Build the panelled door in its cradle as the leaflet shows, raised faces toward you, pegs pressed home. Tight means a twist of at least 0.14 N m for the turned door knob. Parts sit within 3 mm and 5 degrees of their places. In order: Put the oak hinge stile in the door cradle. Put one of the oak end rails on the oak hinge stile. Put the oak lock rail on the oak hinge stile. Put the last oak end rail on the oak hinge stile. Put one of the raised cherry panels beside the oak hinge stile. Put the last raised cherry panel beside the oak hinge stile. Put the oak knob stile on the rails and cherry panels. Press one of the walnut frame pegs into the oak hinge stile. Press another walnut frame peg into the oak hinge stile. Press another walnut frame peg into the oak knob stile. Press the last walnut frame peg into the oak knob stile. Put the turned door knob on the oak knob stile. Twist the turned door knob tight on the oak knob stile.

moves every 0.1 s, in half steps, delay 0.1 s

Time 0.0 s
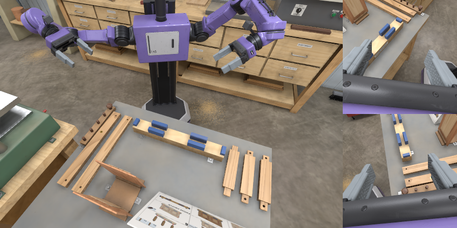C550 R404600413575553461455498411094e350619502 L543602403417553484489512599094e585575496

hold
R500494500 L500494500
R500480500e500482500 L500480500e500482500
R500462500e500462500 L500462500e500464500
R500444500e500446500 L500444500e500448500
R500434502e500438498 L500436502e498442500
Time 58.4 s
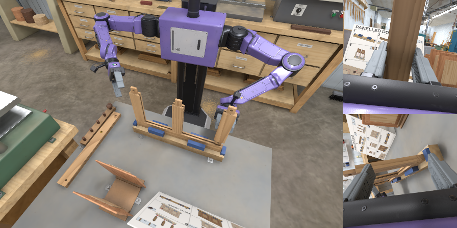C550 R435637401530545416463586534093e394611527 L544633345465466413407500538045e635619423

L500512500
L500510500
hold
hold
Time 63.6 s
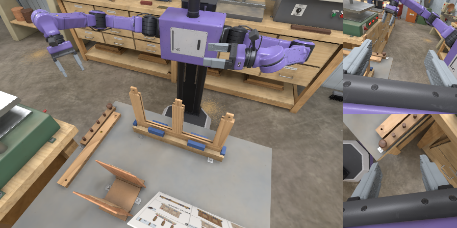C550 R382623420526591467421500439067e393601513 L527586397405507530530501595094e642605431

hold
hold
hold
B502500504
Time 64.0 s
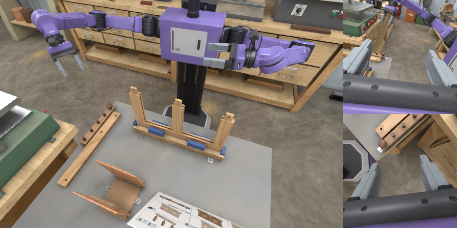C550 R382623420526591467421500439067e393601513 L527586397405507531531500595094e641605431

B508500515
B516500530
R503502492502498500500 L502504494 B525501545
B532502558
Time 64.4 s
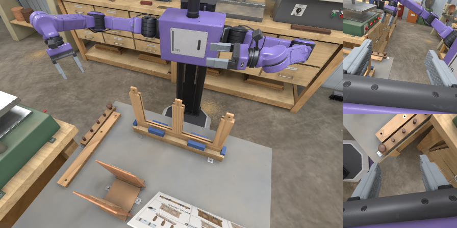C550 R384623412527591467423500436067e392601505 L530585395404507528528500596094e643605433

B537502568
B540503573
R502498500 B542503576
L502498502 B542503577
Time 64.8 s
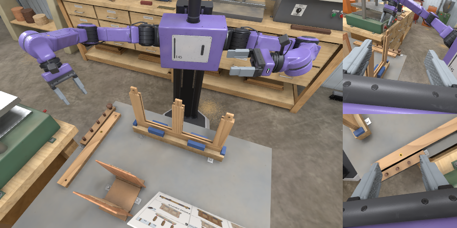C550 R402623372532591474436500423067e392601466 L548586382401507510510500600094e652605441

B541503573
B537502567
B532502557
B525501545
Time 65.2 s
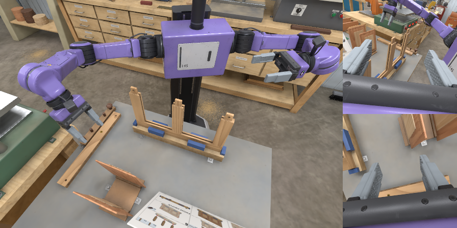C550 R430623332537591481454500411067e400601421 L571586372401507489489500599094e660605452

B518501532
R496498504 B509501515
R494498506 L494498502
hold
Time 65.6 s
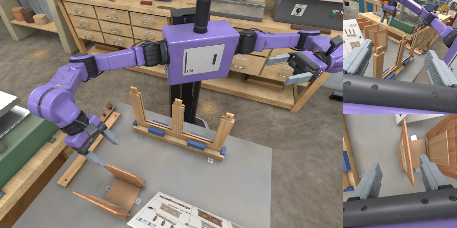C550 R446623315539591485463500407067e407601402 L582586370402506479479500598094e663605458

hold
hold
L504502498
hold
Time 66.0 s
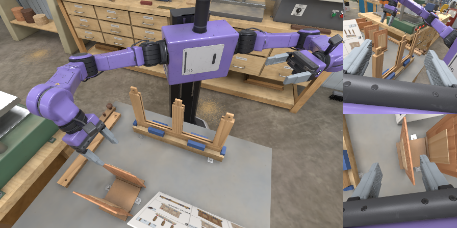C550 R444623317539591485463500407067e407601402 L581586370402507479479500598094e663605457

hold
hold
hold
hold
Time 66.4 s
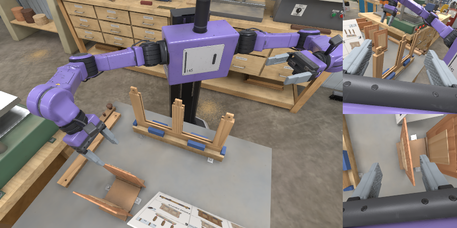C550 R445623317539591485463500407067e407601402 L581586370402507479479500598094e663605457

R506512498
R512526497
R520548493
R527564490
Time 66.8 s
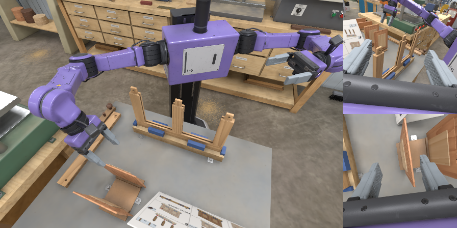C550 R446625316539591485463500407067e407602402 L581586370402507479479500598094e663605457

R529566490
R525558492498502498500
R518540493
R510526497
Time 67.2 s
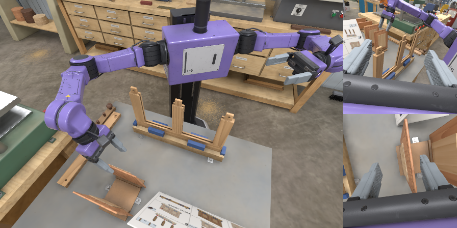C550 R450635315539591485463500407067e407603402 L581586370402507479479500598094e663605457

R506512498500500500500
hold
R502502500
hold
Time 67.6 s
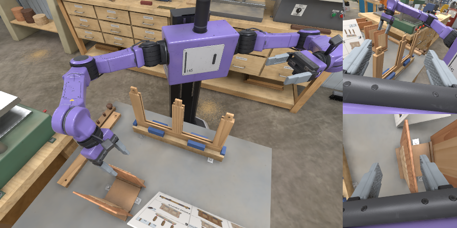C550 R451638314539591484462500407067e407604402 L581586370402507479479500598094e663605457

hold
R500500500500500500460
R500500500500500500460
R500500500500500500460
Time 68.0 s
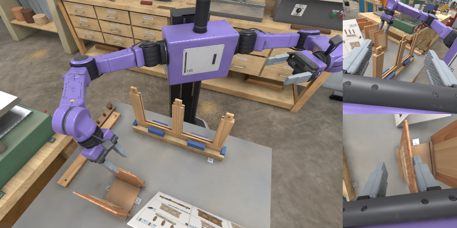C550 R451638314539591484462500407032e407604402 L581586370402507479479500598094e663605457

R500500500500500500472
hold
hold
R500488500
R500468500
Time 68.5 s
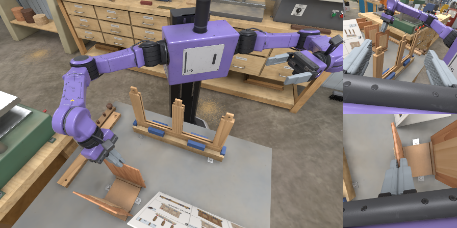C550 R451638314539591484462500407004e407604402 L581586370402507479479500598094e663605457

R504438502
R512406507
R533384516
R560374528
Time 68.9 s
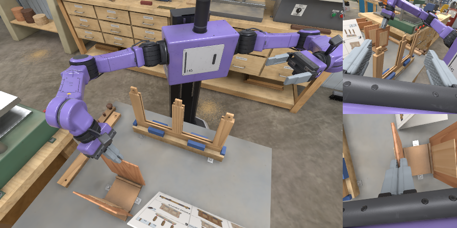C550 R452626315539591484462500407004e408601400 L581586370402507479479500598094e663605457

R586374540
R603376547
R611378551
R615378554
